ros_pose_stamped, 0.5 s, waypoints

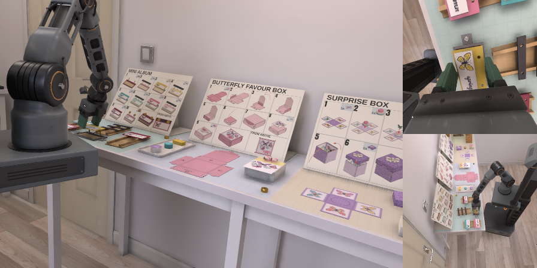R 330 319 55, -11 36 -93, 96 30 0, 57. Camera -195 -920 356, 66 71 -23, 74 -66 9
pose: {position: {x: 0.3303, y: 0.3189, z: 0.0555}, orientation: {x: -0.582, y: -0.790, z: -0.115, w: 0.152}}
gripper: {position: 0.0567}

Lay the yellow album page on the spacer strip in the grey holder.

pose: {position: {x: 0.3308, y: 0.3177, z: 0.0503}, orientation: {x: -0.582, y: -0.791, z: -0.115, w: 0.152}}
gripper: {position: 0.0469}
